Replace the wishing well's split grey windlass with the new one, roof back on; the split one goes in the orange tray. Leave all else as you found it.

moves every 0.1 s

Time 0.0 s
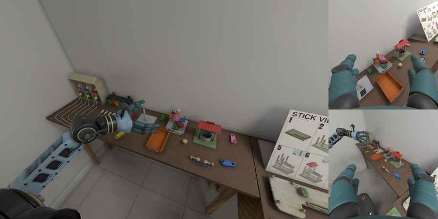C541 R590577262444531577582507557112t519434631i519566631m481566631r481434631e580606174 L483588343577530556550525417112t519566631i519434631m481434631r481566631e394601259

hold
B503504495
B512514483
R499500501 L499500501 B523526469
B531534458
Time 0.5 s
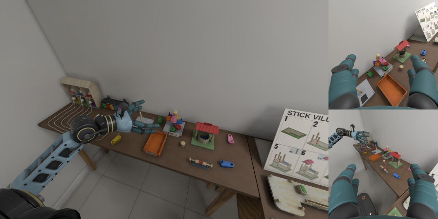C540 R589577263444531577582507557112t519434631i519566631m481566631r481434631e581606176 L483587343577530556550526417112t519566631i519434631m481434631r481566631e394601257

B533536456
B528531462
B518520476
hold
hold
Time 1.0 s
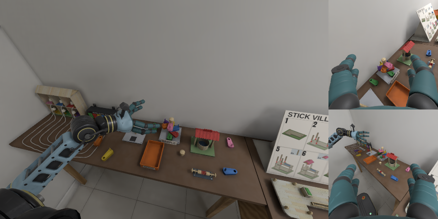C541 R590577261444532577582507557112t519434631i519566631m481566631r481434631e580605173 L484588342578530556550525417112t519566631i519434631m481434631r481566631e395601258

hold
hold
hold
hold
hold
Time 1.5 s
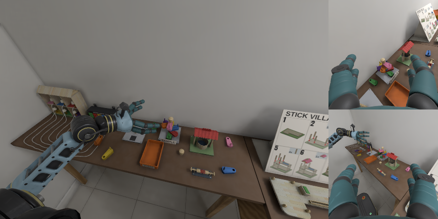C541 R590577262444531577582507557112t519434631i519566631m481566631r481434631e580605174 L483588343578530556550525417112t519566631i519434631m481434631r481566631e394601259

hold
R497497510501496500500t500503500i500497500m500497500r500503500 L502496497499502503500t500497500i500504500m500504500r500496500
R492494524502492500500t500512500i500488500m500488500r500512500 L503492497497505505500t500488500i500512500m500512500r500488500
R486490542503487499500 L504487496495509509500t500488500i500512500m500512500r500488500
R482488554503485498500t500511500i500489500m500489500r500511500 L506484494493512512500t500489500i500511500m500511500r500489500
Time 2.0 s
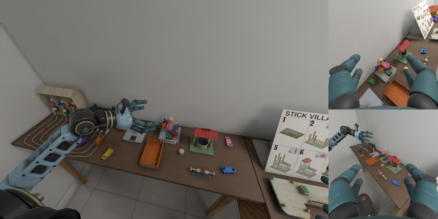C541 R587575272436530571575505566094t519445631i519556632m481556632r481444632e588604178 L485585341579537549542525413094t519555631i519444631m481444631r481556631e392597264

R479488561503483496500t500511499i500490499m500490499r500510499 L509482492492513514500t500489500i500511500m500511500r500489500
R477490563502483495500t500511500i500489500m500489500r500511500 L511482491492513515500t500489500i500511500m500511500r500489500
R474493562500483493500t500511500i500489500m500489500r500511500 L513482490492513515500t500489500i500511500m500511500r500489500
R473496560499484491500t500512500i500488500m500488500r500512500 L513483490491512515500t500489500i500511500m500511500r500489500
R476501552498488490500t500512500i500489500m500489500r500511500 L513487491492510513500t500489500i500511500m500511500r500489500
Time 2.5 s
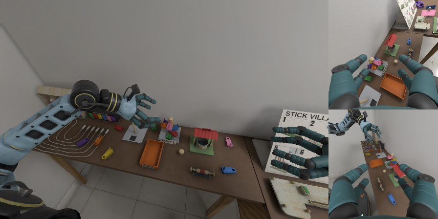C541 R575572298422536551554499584063t519462631i519541631m481541631r481459631e616587198 L490578337575560528520521404063t519539631i519459631m481459631r481541631e388578283

R482504544498492490500t500512500i500489500m500489500r500511500e526458547 L513490492494508512500t500489500i500511500m500511500r500489500
R485505538497493490500t500512500i500488500m500488500r500512500e508492555 L514493491495507511500t500488500i500512500m500512500r500488500
R482507540496492488500t500512500i500488500m500488500r500512500e496511569 L519495491495506513500t500488500i500512500m500512500r500488500
R476510545494490485500t500512500i500488500m500488500r500512500 L525499490495506516500t500494500i500511500m500511500r500489500
R471514548493490482500t500505500i500487500m500487500r500513500 L530504491497505519500t500496500i500506500m500506500r500494500
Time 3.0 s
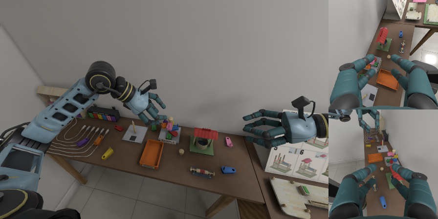C541 R568576317423553537542497591028t519480631i519524632m481524632r481476632e621581225 L498577333563576516507515401033t519524631i519475632m481475632r481525632e401577300

R470516547492490480500t500506500i500494500m500494500r500506500 L531509492500504521500t500497499i500503499m500503499r500497499
R471519543492491479500i500494500m500494500r500506500 L530514494503504521500t500498500i500502500m500502500r500498500
R472520539492492479500t500505499i500494498m500494498r500506498 L529519495506504520500
R474523536492493479500t500501500i500498500m500498500r500502500 L526524498507504519500i500501500m500501500r500499500
R474526535492494478500i500499500m500499500r500501500 L524528500509505519500
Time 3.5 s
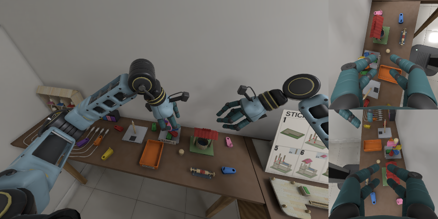C541 R556586335439577518528500596015t519485631i519516631m481516631r481484631e609576255 L510586331537591518495522402028t519522631i519478631m481478631r481522631e422575313

R475531534493495478500 L520531503509506518500
R476534532494495478500 L518532504509507517500
R479533527496496480500 L513528504508506514500e521494506
R483528521498497484500 L510521503507505511500e514491505
R489518512500498490500 L505512502e507490504
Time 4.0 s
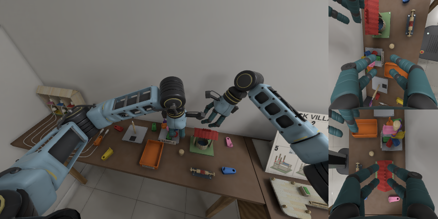C541 R548601347462592507522501598016t519484631i519517631m481517631r481483631e593570271 L516598333518595527481530407028t519522631i519478631m481478631r481522631e434572317

L502505500502502503500
R498502500501500498500
hold
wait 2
L500500499
hold
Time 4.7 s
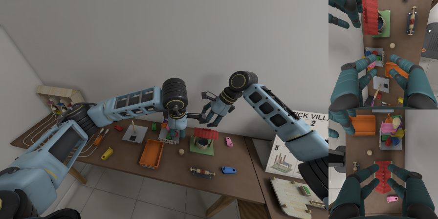C541 R548601348465593508522500598016t519484631i519517631m481517631r481483631e591570273 L517598334517595528479531407028t519522631i519478631m481478631r481522631e435570317

L500500498
R499499498
L500499498
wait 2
R501508498
R502516498
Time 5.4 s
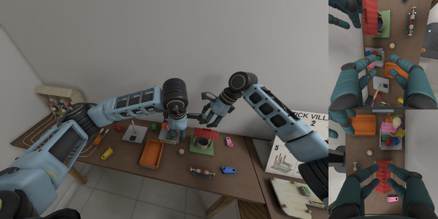C541 R548603348465593508522500598016t519484631i519517631m481517631r481483631e591570273 L517598333517595528479531407028t519522631i519478631m481478631r481522631e435570318

R503524498
R502526498t500505500i500495500m500495500r500505500
R501522498
R500516498t500506500i500495500m500495500r500505500
R500508498t500506500i500494500m500494500r500505500
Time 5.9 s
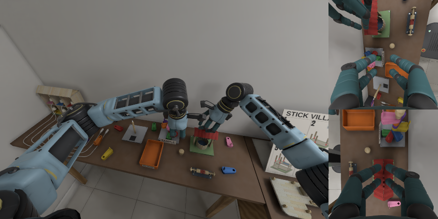C541 R548612347465593508522500598006t519490631i519512631m481512631r481488631e592575271 L517598333517595528479531407028t519522631i519478631m481478631r481522631e435570317

Rt500505500i500495500m500495500r500505500
R500500499t500505500i500495500m500495500r500505500
Ri500495500m500495500r500506500
Rt500503498i500495497m500494497r500506497
Rt500511494i500483491m500482491r500517491
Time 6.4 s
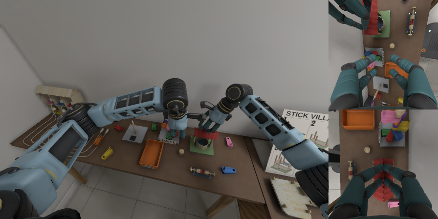C541 R548612347465593508522500598000t519494631i519507631m481508632r481492632e592575271 L517598333517595528479531407028t519522631i519478631m481478631r481522631e435570318

Rt500506497i500491495m500490495r500509495
Rt500502499i500497498m500495498r500504498
R500495499t500501499
R500489499
R500479498
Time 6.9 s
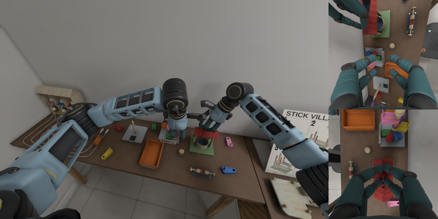C541 R549610347465593508522500598000t519494630i519507630m481508631r481491631e592574271 L517598333517595528479531407028t519522631i519478631m481478631r481522631e435570317

R501470497i500497499
R511469490e510486498
R525474479e523491487
R539484469499500500500
R546492463
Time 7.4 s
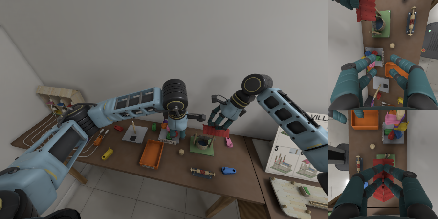C541 R557600340465593508522500598000t519494630i519507631m481508631r481491631e599571268 L517599333517595528479531407028t519522631i519478631m481478631r481522631e435571317

R549497461 L507502500
R549499460 L515504502501499501500
R549499460 L529508505501499502500
R549499460 L542512508502499503500
R549499461 L551515510503499504500
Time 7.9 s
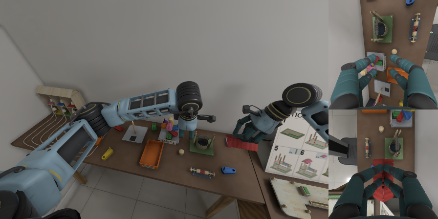C541 R578600324465593508522499598000t519494630i519507631m481508631r481491631e614573250 L527602336514595529479531407028t519522631i519478631m481478631r481522631e444570318

R548499461 L555517511504499504500
R541499466 L553520511504499504500
R531499473e513492472 L548526510503499503500e553502488
R519499483 L538527508e542505487
L525525506e528508489
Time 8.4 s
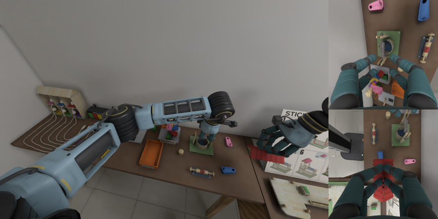C541 R593599312465593508522500598000t519494630i519507631m481508631r481491631e621571235 L548612341507594532479533408028t519522631i519478631m481478631r481522631e467569315

L513517503
L504509501501500499500
hold
hold
hold
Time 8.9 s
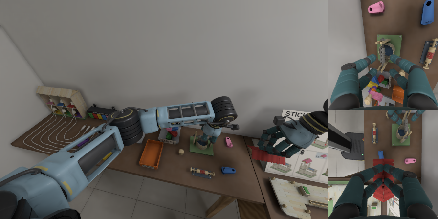C541 R593599312465593508522500598000t519494630i519507631m481508631r481491631e621570235 L551616341508594533479534408028t519522631i519478631m481478631r481522631e471571313

hold
hold
L498499500
L497499500
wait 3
L500509503
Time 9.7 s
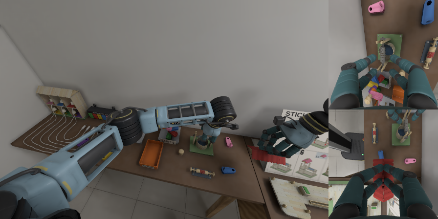C541 R593599312465593507522500598000t519494630i519507631m481508631r481491631e621570235 L550616341508594533479534408028t519522631i519478631m481478631r481522631e470571313

L501520508
Ri500496499 L502531512
L502534513t500494500i500505500m500505500r500495500
Rt500503499 L501530510
Ri500496498 L500521506501500500500t500494500i500505500m500505500r500495500
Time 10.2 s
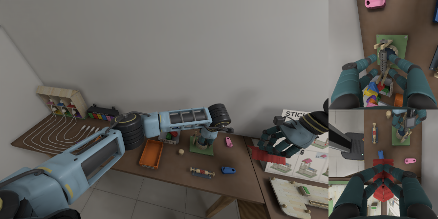C541 R593599312465593507522500598000t519494630i519507631m481508631r481491631e621570235 L552627346508594533479534408021t519518631i519481631m481481631r481519631e472575311

L499511503t500494500i500505500m500505500r500495500
Rt500502499i500497498 Lt500494500i500505500m500505500r500495500
Lt500499500i500505500m500505500r500495500
Lt500500499i500501500m500503500r500495500
Lt500494498i500505498m500505498r500495498
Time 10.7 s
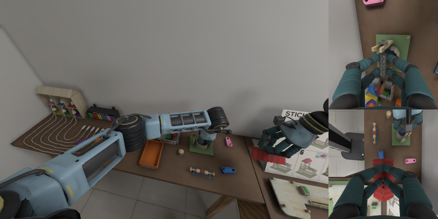C541 R593599312465593508522500598000t519494630i519507630m481508631r481491631e621570235 L552630347507594534479534408014t519515632i519485632m481485632r481514632e473576311

Lt500489496i500512495m500512495r500488495
Lt500485494i500519491m500519491r500482491
L499498500t500485494i500520491m500520491r500481491
L499490500m500519491
L499480499
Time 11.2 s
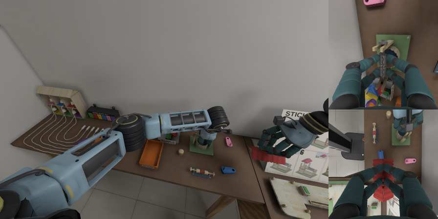C541 R593599312465593507522500598000t519494630i519507630m481508631r481491631e621570235 L552629347507594533479534408010t519513631i519486631m481486631r481513631e473575311

L499470499
L497466499500499499500
L490466496499495499500
L479470491498489498500e485497507
L469481486497484497500
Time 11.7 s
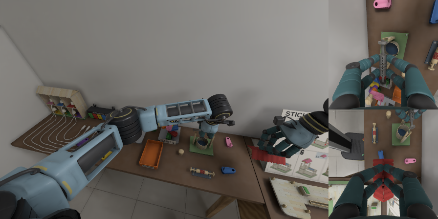C541 R593600312465593507522500598000t519494630i519507630m481508631r481491631e621570235 L548615345507594533486534407010t519512631i519486631m481486631r481513631e470571313

L461492482497480496500
L457500481496478496500
L456503480496477496500
L456504481496476496500
L457504481496476495500
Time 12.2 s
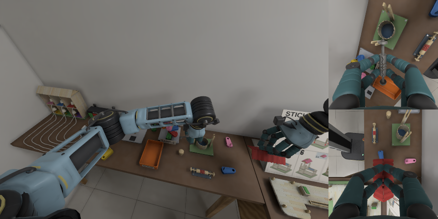C541 R593600312465593507522500598000t519494630i519507630m481508631r481491631e621570235 L530615337503595530520529406010t519512631i519486631m481486631r481513631e455576316

L458505484495477495500e465506501
L460507486495477496500e465504500
L462509489495477496500
L464511491496477496500
L465512494496477496500
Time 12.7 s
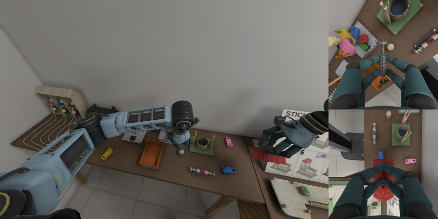C541 R593599312465593507522500598000t519494630i519507630m481508631r481491631e621570235 L514618332501597525552520417010t519512631i519486631m481486631r481513631e439579316

L466513496496477496500
L468514498495477496500
L469515500496477496500
L470515501496477495500
L470515501496477495500
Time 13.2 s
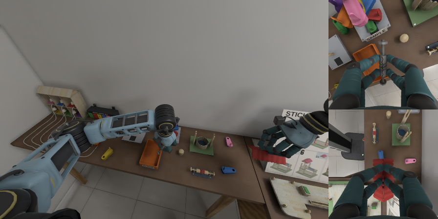C541 R594599312465593507522500598000t519494630i519507630m481508631r481491631e621570235 L500625332501598519579511439010t519512631i519486631m481486631r481513631e426583312

L471515500496477495500
L471515500496477496500
L471515501496478496500
L471515501496479496500
L476512501497482497500
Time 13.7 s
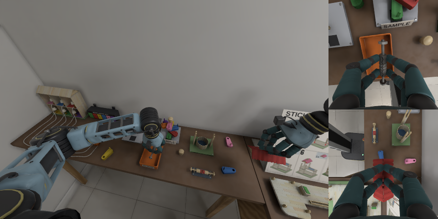C541 R594599312465593507522500598000t519494630i519507630m481508631r481491631e621570235 L488632333502599513595502469010t519512631i519486631m481486631r481513631e414585306

L482509500498486498500
hold
hold
L499500499
L499500499
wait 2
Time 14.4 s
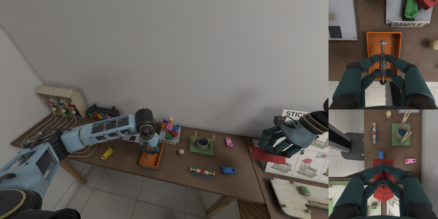C541 R594599312465593507522500598000t519494630i519507630m481508631r481491631e621570235 L485633333502599512597501478010t519512631i519486631m481486631r481513631e411585303

hold
hold
L500500499
hold
L500500499500499499500
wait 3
L500507499
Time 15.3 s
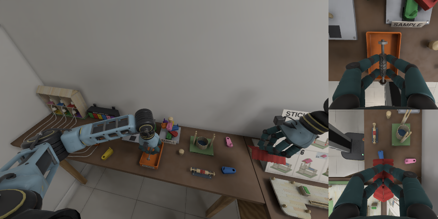C541 R594599312465593507522500598000t519494630i519507630m481508631r481491631e621570235 L485634333503599512598500479010t519512631i519486631m481486631r481513631e410585303

L500516499
L500524499
L500525499501501500500
L499522499
L500515499t500490496i500515493m500515493r500486494
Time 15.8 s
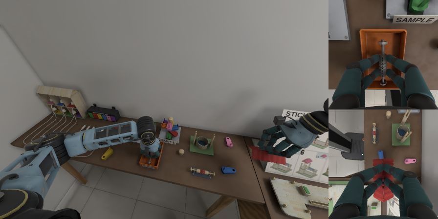C541 R594599312465593507522500598000t519494630i519507630m481508631r481491631e621570235 L485643333502599512598500478010t519512631i519486631m481486631r481513631e411587302

L499508500t500497499i500505498m500505498r500495498
Rt500501500 Lt500501500i500499500m500499500r500501500
L499501499t500503500i500497500m500497500r500503500
Lt500505500i500495500m500495500r500505500
Rt500502499 Lt500508500i500493500m500493500r500507500
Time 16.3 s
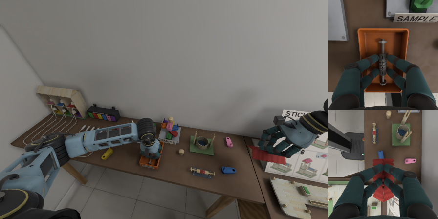C541 R594599312465593507522500598000t519494631i519507630m481508631r481491631e621570235 L485645333503599512597500478018t519516631i519482631m481482631r481517631e411588302

Lt500506500i500496500m500496500r500505500
Lt500503500i500499500
hold
hold
L500488499t500501500i500499500m500499500r500501500
L500477499500501500500
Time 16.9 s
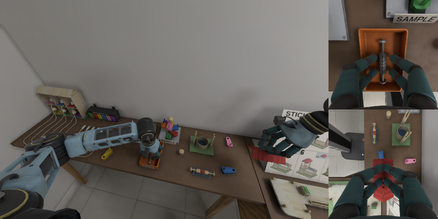C541 R594599312465593507522500598000t519494630i519507630m481508631r481491631e621570235 L485643333503599512597500478026t519521631i519479631m481479631r481521631e411588302

L503465498500506501500r500501500
L508462496501512502500
L517471492502517503500
L524484488502521504500
L529495486502522504500
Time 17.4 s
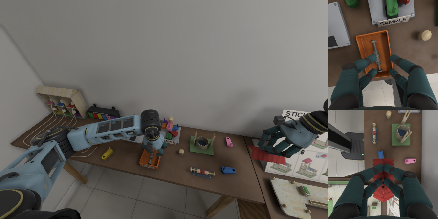C541 R594599312465593507522500598000t519494630i519507630m481508631r481491631e622570235 L491631330502599514590505457028t519522631i519478631m481478631r481522631e415585306

L530498486502523504500
L530500485503523504500
L530499485503523503500
L530500485503523503500
L530499485502522503500
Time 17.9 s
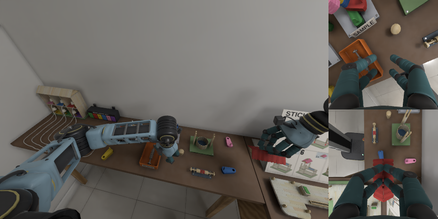C541 R594599312465593507522500598000t519494630i519507630m481508631r481491631e621570235 L505631324501598518570512429028t519522631i519478631m481478631r481522631e427586310

L530500485502522504500
L530499485502522504500
L530499485503523503500
L529499486503523503500
L529500485503523503500e529500502
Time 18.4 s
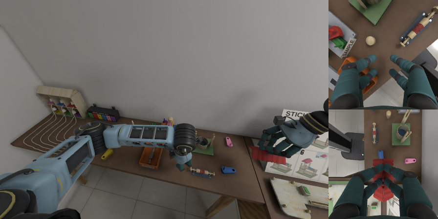C541 R593599312465593507522500598000t519494630i519507630m481508631r481491631e621570235 L518631318502598521541518411028t519522631i519478631m481478631r481522631e440586313

L529500486502523504500
L530499485502523503500
L530499485502523503500
L530499485503522503500
L529500486503522504500
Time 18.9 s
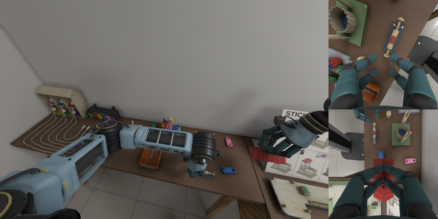C541 R593599312465593507522500598000t519494630i519507630m481508631r481491631e621570235 L532631312503597524507523403028t519522631i519478631m481478631r481522631e453584313

L528499486503522503500
L527499486502522503500
L522499488501518502500
L517499491501513502500
L509499495501507501500
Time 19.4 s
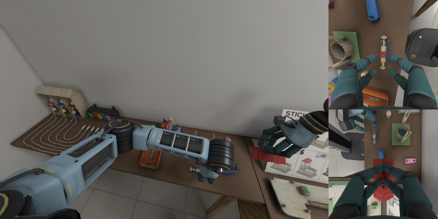C541 R593599312465593507522500598000t519494630i519507630m481508631r481491631e621570235 L542631307505597525480526405028t519522631i519478631m481478631r481522631e464581312

hold
hold
hold
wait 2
L500510502
L500520505e498510496
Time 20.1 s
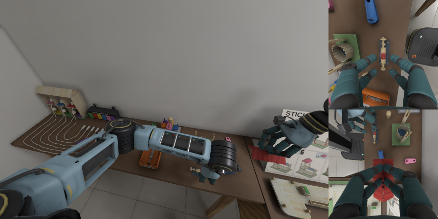C541 R593599312465593508522500598000t519494630i519507630m481508631r481491631e621570235 L543632307506597525478526406028t519522631i519478631m481478631r481522631e466581312

L501530508
L501533509t500494500i500506500m500506500r500495500
L501528507500500499500
L500520504t500494500r500495500
R499499499 L499510502t500494500i500506500m500506500r500495500
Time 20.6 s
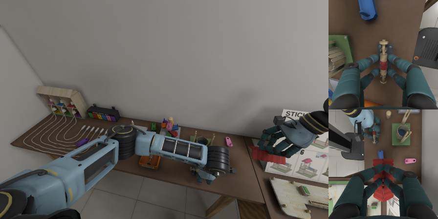C541 R593599312465593507522500598000t519494630i519507630m481508631r481491631e621570235 L544644310506597525478526406017t519516631i519483631m481483631r481517631e465586310

Lt500494500i500506500m500506500r500495500
Lt500496500i500506500r500495500
Lt500497499i500504499m500504499r500497499
Lt500492496i500512495m500511495r500490496
Lt500487494i500519491m500518491r500483492
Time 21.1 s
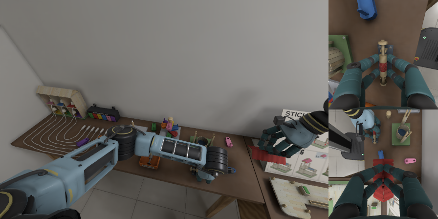C541 R593599312465593507522500598000t519494630i519507630m481508631r481491631e621570235 L544645310506597525478526406011t519513631i519486632m481487631r481514631e465586310

Lt500486493i500521489m500520490r500481491
L499498499i500520490
L499492499t500487494
L499483500
L499471501
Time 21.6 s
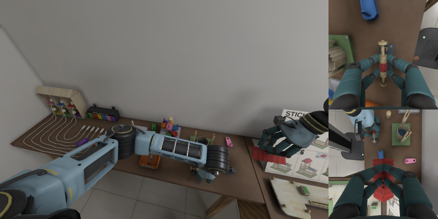C541 R593599312465593507522500598000t519494630i519507630m481508631r481491631e621570235 L544642310506597525479526406010t519512631i519487631m481487631r481514631e465585310

Rt500503500i500496499 L500462504
Rt500503500 L503456515502500500500
Rt500503499 L505454527503501499500e504479507
L508455538504501499500e505478506
Rt500501498i500496498 L508458544504501499500
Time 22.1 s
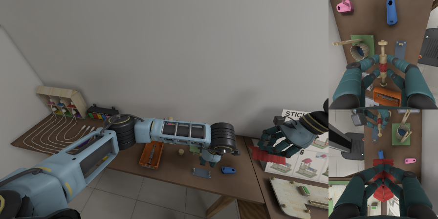C541 R593600312465593508522500598000t519495631i519508631m481508631r481491631e621571235 L546623321507596528478529407010t519512631i519487631m481487631r481514631e466577313

Rt500501499 L509467548505501499500
L510476552
L511488553503501499500
L510497550503500499500
L507507537
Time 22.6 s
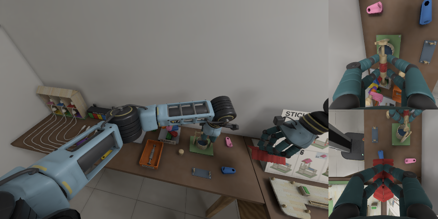C541 R593600312465593507522500598000t519494631i519507630m481508631r481491631e621570235 L551616343508594532477533408010t519512631i519487631m481487631r481513631e470569314

L503513522
L501512509
L499507502
hold
hold
